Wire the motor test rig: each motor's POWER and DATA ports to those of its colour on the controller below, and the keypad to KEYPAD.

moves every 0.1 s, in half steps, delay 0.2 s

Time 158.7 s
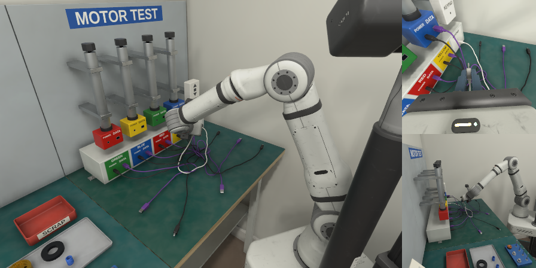C529 R493617477518560578597500477011e551536390

R539466569494470500500
R530474568491462499500
R517482562489456500500
R508486555487454499500
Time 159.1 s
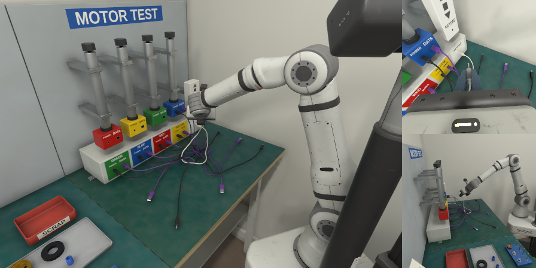C529 R503609492503563578600500496011e562532391

R504488550487456499500
R503488544490460497500
R504492539492462496500
R503492537492464495500
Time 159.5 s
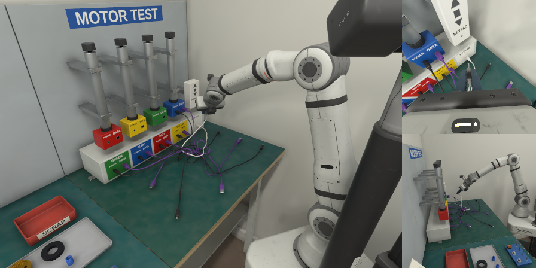C529 R505607503480570569596500527011e569531394

R503492542489462493500
R502492544489460493500
R502494540492462495500
R500496522497476497500
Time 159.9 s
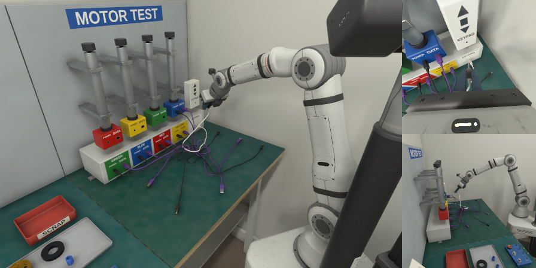C529 R505605512466575557586499552011e570533401

hold
hold
R500500500
hold
